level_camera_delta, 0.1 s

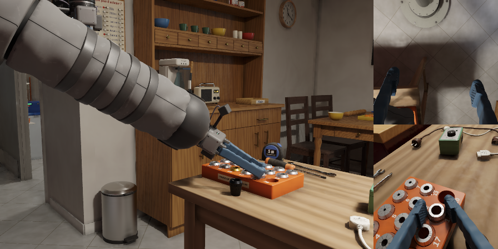R 189 229 814, 84 50 -22, -25 0 -97, 31. L -261 -13 824, 0 100 0, -49 0 87, 124. Camera 286, 0 14 99, 100 -1 0

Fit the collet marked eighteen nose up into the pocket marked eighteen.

R500500500500500500510 L500500500
